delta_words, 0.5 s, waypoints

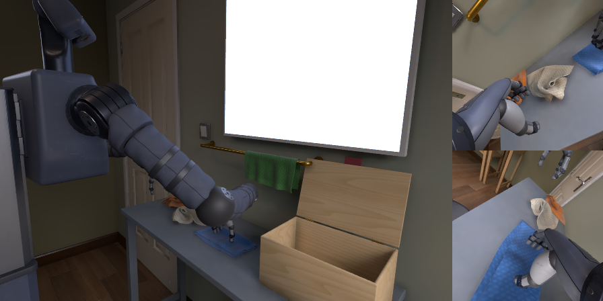R -4 479 942, -2 100 2, -67 -3 74, 74, tips 15 2 124, 21 91 125, 4 91 125, -13 92 121, -27 94 108. L -292 363 1128, 0 100 0, -74 0 -68, 62, tips 15 -8 125, 21 -85 125, 4 -85 126, -13 -86 122, -27 -85 110. Camera 506, 0 15 99, 100 -1 0

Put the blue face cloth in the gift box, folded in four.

R right 2 down 8 away 2 cw 1 open 1t500499500i500500500m500500500l500499501 L right 0 open 1t500499500i500501500m500500500r500500500l499497499
